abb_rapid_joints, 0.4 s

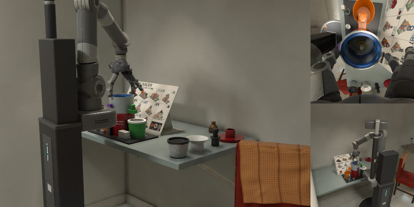R joints -18 -4 18 128 -16 66 8, 352 216 986, 0 0 -100, 99 15 0, 135, tips 0 -80 176, 30 120 161, 0 78 178, -30 117 164. Torso joints 674. Base. Camera -757 -1759 1317, 55 82 -17, 83 -56 -1
MoveAbsJ [-18.0,-4.1,17.7,127.6,-16.3,65.7,8.4], vmax, fine, tool0;
g_MoveTo 135.3;
Set_thumb [0.0,-80.2,176.2];
Set_index [30.3,120.0,160.8];
Set_middle [0.0,78.4,178.4];
Set_ring [-30.3,117.2,163.6];
Set_torso [673.7];
Set_base [0.0,0.0,0.0];

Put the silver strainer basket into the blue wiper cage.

MoveAbsJ [-17.4,-5.9,16.9,127.6,-16.5,67.8,7.0], vmax, fine, tool0;
g_MoveTo 136.4;
Set_thumb [0.0,-80.1,175.9];
Set_index [30.3,123.6,157.6];
Set_middle [0.0,78.8,178.3];
Set_ring [-30.3,124.6,156.6];
